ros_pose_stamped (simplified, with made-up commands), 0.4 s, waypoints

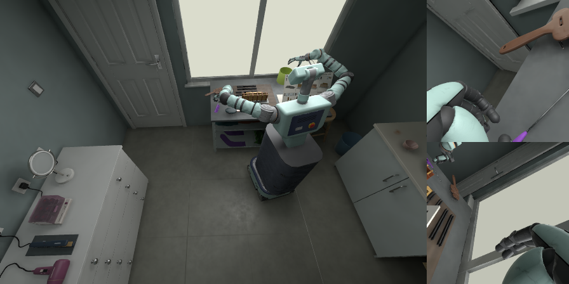R 589 -258 1065, 38 12 -92, 49 82 30, 72, tips 13 -3 105, 17 81 105, 4 82 105. L 614 431 792, 0 1 -100, -53 -85 -1, 9, tips 15 -24 91, 15 -55 92, 5 -37 62. Base. Camera -639 758 1996, 56 -11 -82, -25 -97 -4
right_pose: {position: {x: 0.5891, y: -0.2583, z: 1.0647}, orientation: {x: 0.279, y: 0.939, z: 0.112, w: 0.167}}
right_gripper: {position: 0.0723}
right_thumb: {thumb_x: 0.0127, thumb_y: -0.0033, thumb_z: 0.1047}
right_index: {index_x: 0.0173, index_y: 0.0814, index_z: 0.1055}
right_middle: {middle_x: 0.0036, middle_y: 0.0817, middle_z: 0.1054}
left_pose: {position: {x: 0.6145, y: 0.4308, z: 0.7923}, orientation: {x: -0.961, y: 0.275, z: -0.001, w: 0.003}}
left_gripper: {position: 0.0094}
left_thumb: {thumb_x: 0.0146, thumb_y: -0.0238, thumb_z: 0.0906}
left_index: {index_x: 0.0147, index_y: -0.0551, index_z: 0.0916}
left_middle: {middle_x: 0.0052, middle_y: -0.0366, middle_z: 0.0625}
base: {forward: 0.0000, left: 0.0000, turn_left: 0.000}

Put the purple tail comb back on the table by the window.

right_pose: {position: {x: 0.5890, y: -0.2581, z: 1.0647}, orientation: {x: 0.279, y: 0.939, z: 0.112, w: 0.167}}
right_gripper: {position: 0.0724}
right_thumb: {thumb_x: 0.0127, thumb_y: -0.0032, thumb_z: 0.1047}
right_index: {index_x: 0.0172, index_y: 0.0816, index_z: 0.1054}
right_middle: {middle_x: 0.0037, middle_y: 0.0814, middle_z: 0.1054}
left_pose: {position: {x: 0.6140, y: 0.4295, z: 0.7548}, orientation: {x: -0.961, y: 0.275, z: 0.003, w: 0.002}}
left_gripper: {position: 0.0097}
left_thumb: {thumb_x: 0.0147, thumb_y: -0.0237, thumb_z: 0.0906}
left_index: {index_x: 0.0145, index_y: -0.0543, index_z: 0.0918}
left_middle: {middle_x: 0.0052, middle_y: -0.0368, middle_z: 0.0624}
base: {forward: 0.0000, left: -0.0001, turn_left: 0.000}
